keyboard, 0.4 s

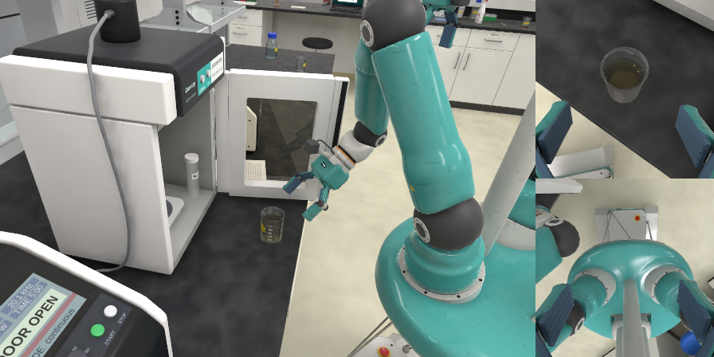R 351 178 801, 0 100 0, 83 0 55, 96. L 89 508 677, -67 70 -26, -36 0 93, 96. Camera 1444, 3 54 84, 100 -5 0

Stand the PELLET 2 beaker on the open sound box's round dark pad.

L> a32 f28 s14 x20
